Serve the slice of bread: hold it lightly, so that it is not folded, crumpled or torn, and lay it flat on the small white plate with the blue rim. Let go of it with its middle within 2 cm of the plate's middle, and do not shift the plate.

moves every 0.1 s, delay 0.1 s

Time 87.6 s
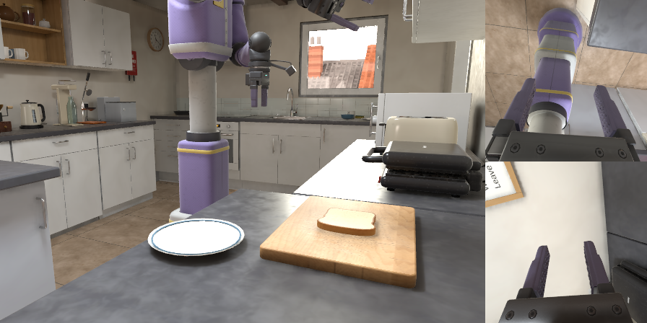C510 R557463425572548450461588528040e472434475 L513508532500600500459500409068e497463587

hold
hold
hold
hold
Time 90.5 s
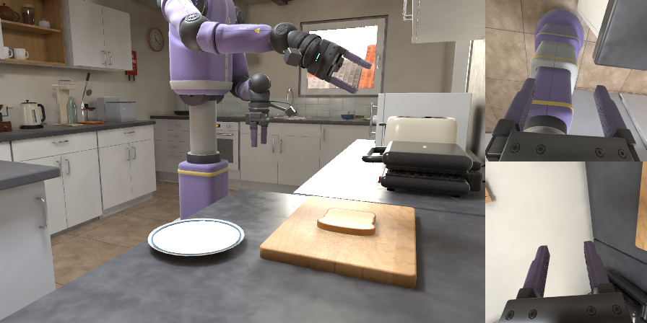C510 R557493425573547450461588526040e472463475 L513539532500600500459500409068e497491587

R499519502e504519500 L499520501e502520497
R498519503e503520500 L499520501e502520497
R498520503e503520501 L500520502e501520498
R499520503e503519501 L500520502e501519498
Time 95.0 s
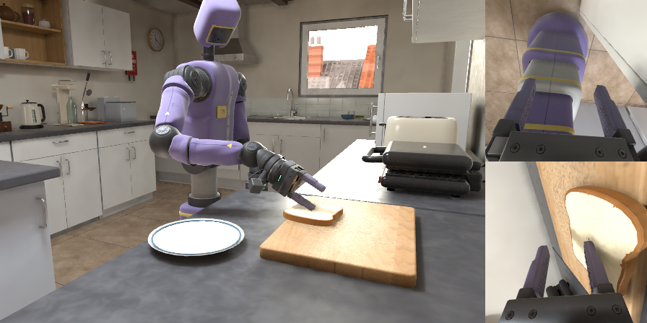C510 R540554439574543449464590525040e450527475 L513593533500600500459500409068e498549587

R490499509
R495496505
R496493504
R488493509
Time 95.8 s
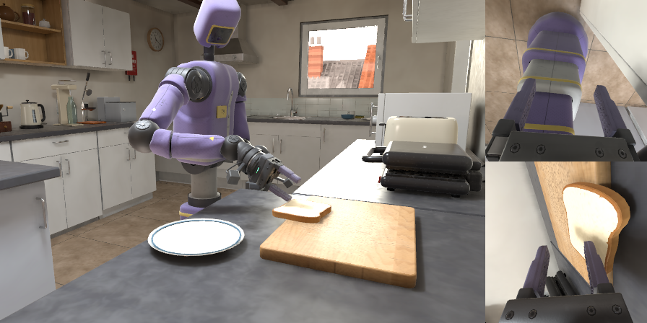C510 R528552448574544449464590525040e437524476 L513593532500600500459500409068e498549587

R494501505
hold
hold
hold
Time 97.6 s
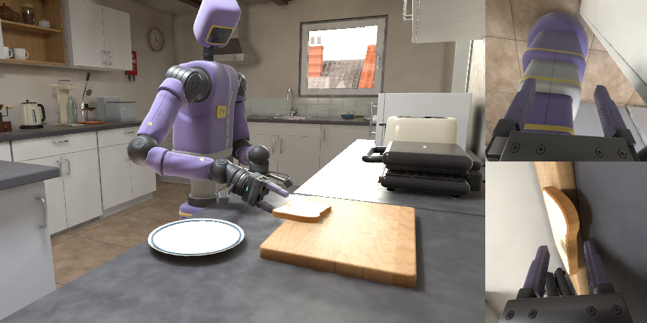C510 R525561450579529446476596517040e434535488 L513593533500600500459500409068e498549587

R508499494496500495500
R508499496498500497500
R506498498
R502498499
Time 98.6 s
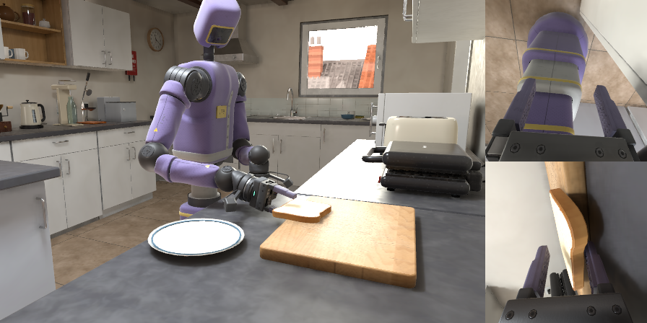C510 R529561447581521445483598512040e439540493 L513593533500600500459500409068e498549587

R499497501
R499495502
R499492502
R499484501
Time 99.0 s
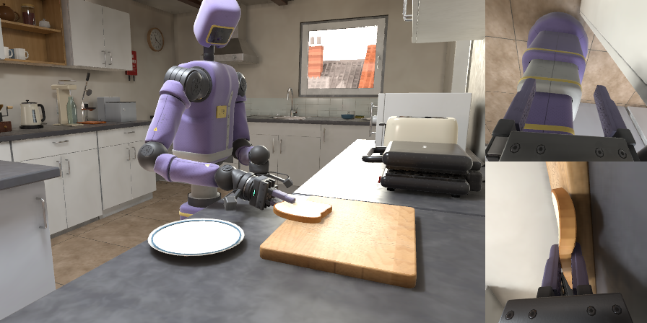C510 R529560447581521445483598512010e439540492 L513593532500600500459500409068e498549587

R498475500
R497468499
R495466498
R492471497
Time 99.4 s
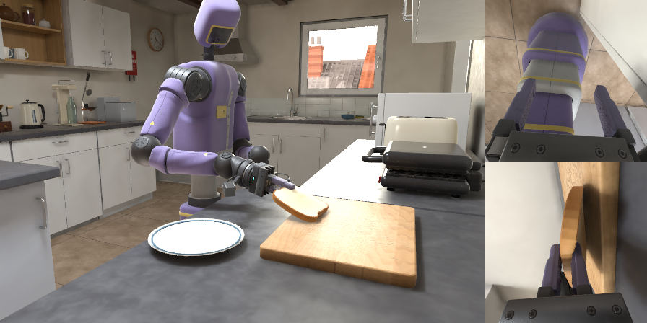C510 R528551446581521445483598512010e436534485 L513593532500600500459500409068e498549587

R491479496
R494488497
hold
hold
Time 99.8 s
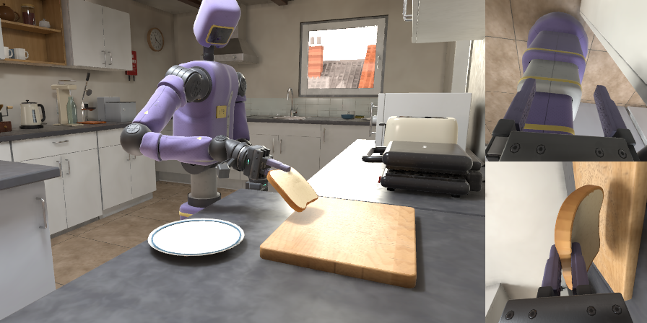C510 R525542444581522445482598512010e432526480 L513593532500600500459500409068e498549587

hold
hold
hold
hold
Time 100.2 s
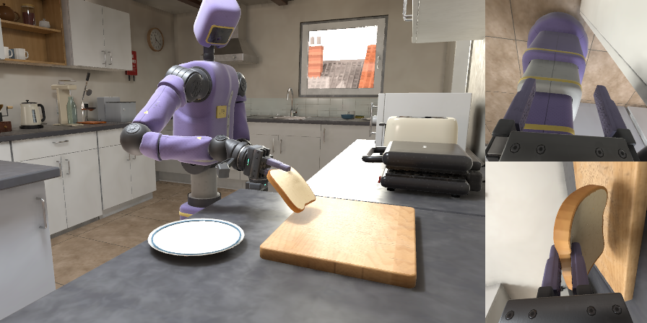C510 R525542444581521445483598512010e432526480 L513593533500600500459500409068e498549587

hold
hold
hold
hold
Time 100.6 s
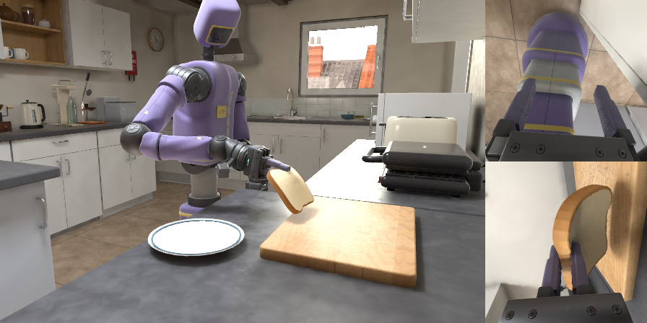C510 R525542444581521445483598512010e432526480 L513593533500600500459500409068e498549587

hold
hold
hold
hold
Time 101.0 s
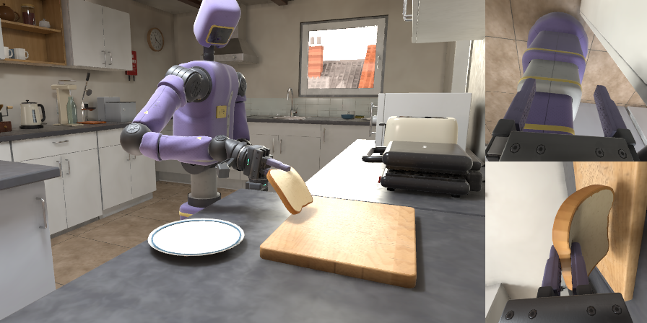C510 R525542444581521445483598512010e432526480 L513593533500600500459500409068e498549587

hold
hold
hold
hold
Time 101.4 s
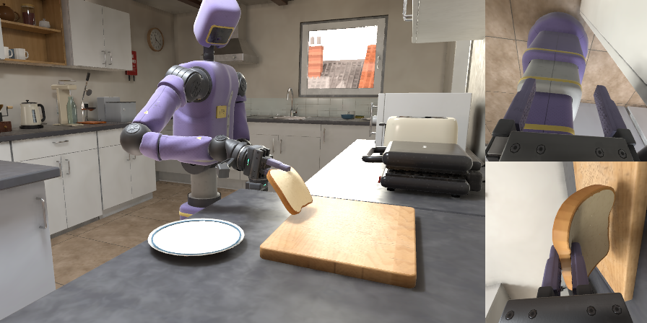C510 R525542444581521445483598512010e432526480 L513593532500600500459500409068e498549587

hold
R489498495499502500500
R478498487499505500500
R469498480500507500500 L499499501
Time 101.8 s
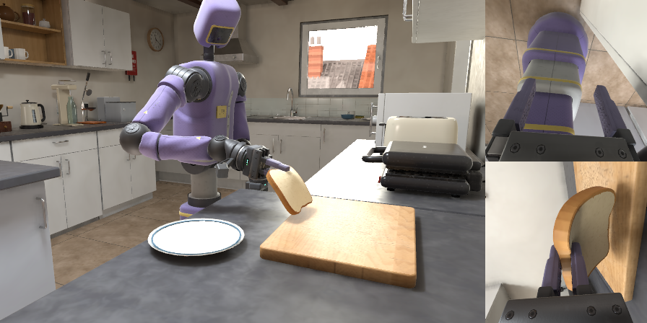C510 R525542444580521444483598512010e431526481 L513593533500600500459500409068e498549587

R462498476500508500500
R459498473500508500500
R459498473500508500500
R459498473500509500500
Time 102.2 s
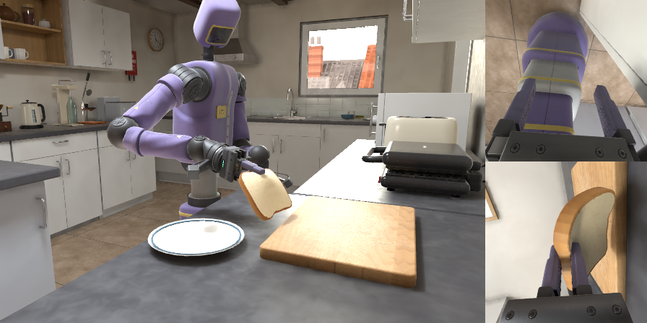C510 R508541432574521436484598514010e422522484 L512593532500600500459500409068e498549587

R459498473499509500500
R459500473499508500500
R460502474500508499500
R466504478500507499500
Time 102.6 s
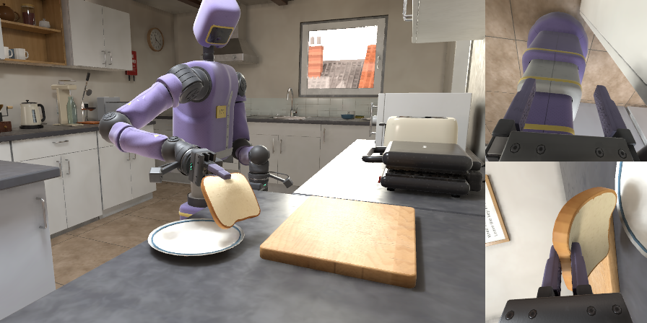C510 R491541420566521427486598515010e416520488 L513593532500600500459500409068e498549587

R473507484500505500500
R484514493502503502500
R493520502504502504500
R495523508507501505500
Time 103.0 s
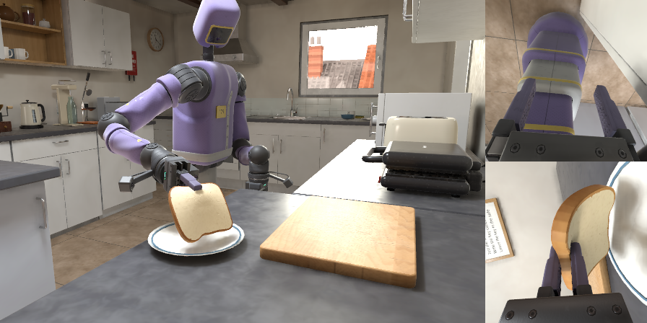C510 R479545412560523423486597518010e415520490 L513593532500600500459500409068e498549587

R492523511509500506500
R491522512510500508500
R492520511510500509500
R494517510510500508500
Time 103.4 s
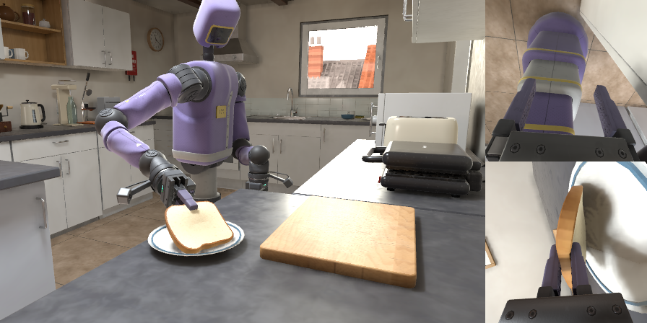C510 R476555416557538427477593530010e413517489 L513593533500600500459500409068e498549587

R495514508509500507500
R496510506507500506500
R497505504506500504500
R499501502
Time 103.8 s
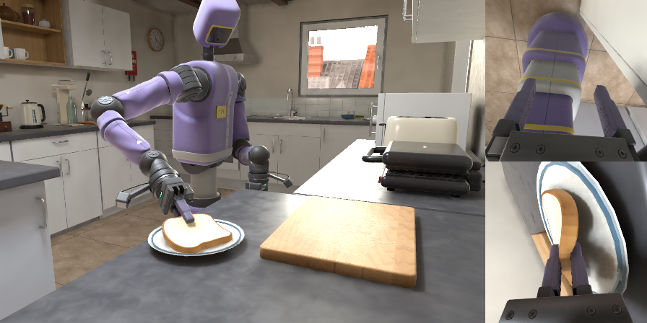C510 R474562419552553433467585542010e413509484 L513593532500600500459500409068e498549587

R500500502501500501500
hold
hold
hold
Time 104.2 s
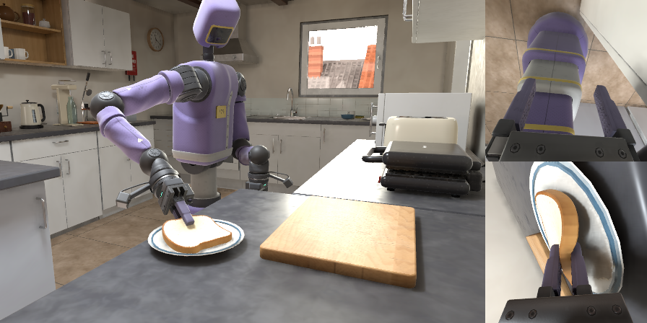C510 R474563419550556434466583544010e414507482 L513593532500600500459500409068e498549587

hold
R500498501
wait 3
R500496499503500502520e504492493
R502494497506500505500e507487489
R503495497507501506500e508492490
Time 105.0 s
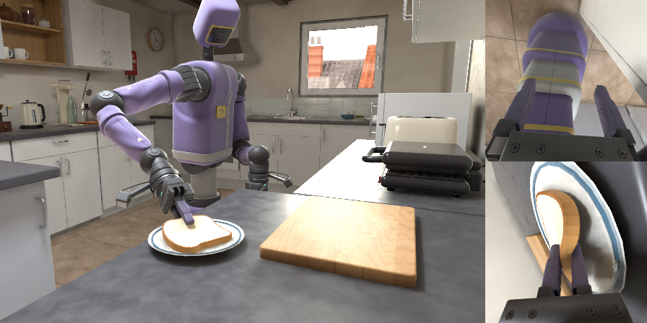C510 R474562419550558435465582546010e414505481 L513593532500600500459500409068e498549587

R502497499507500505500e506495493
R500498503506499504500
R497499505504500503500
R494499509503500502500
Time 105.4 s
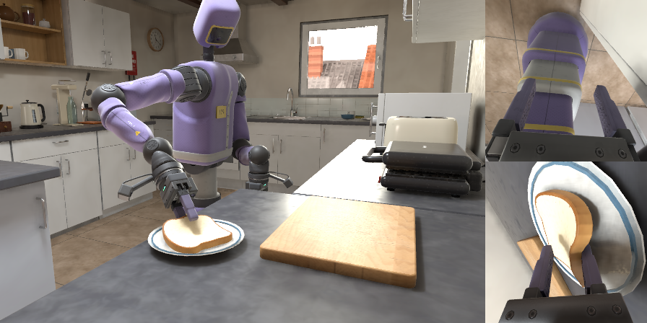C510 R475561418545568442458573554030e417502478 L513593532500600500459500409068e498549587

R491499513502500501500
R489498515
R489496516
R488489517499500500500
